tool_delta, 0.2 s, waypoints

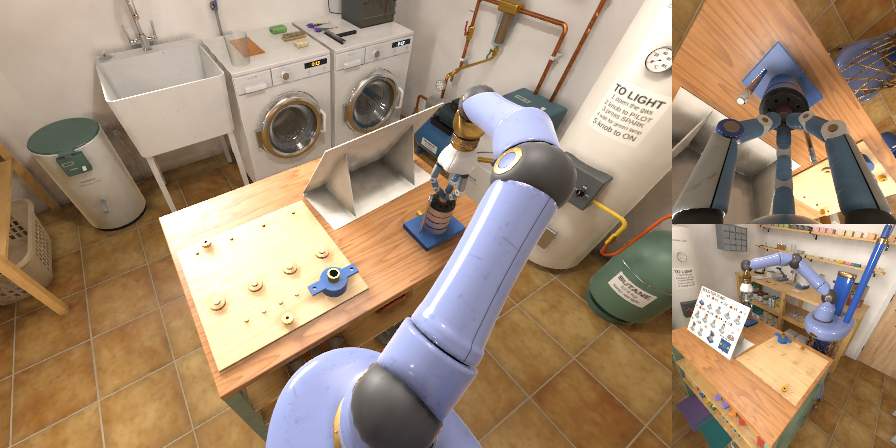R 294 599 641, -1 100 0, -66 0 -75, 9, tips 0 -13 146, 10 6 145, -10 6 145. Base. Head -29 49. Camera 755, 0 75 66, 100 0 0

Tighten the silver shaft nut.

R500500511501500558505t500498501i503502502m497501502 B500500500 E501500
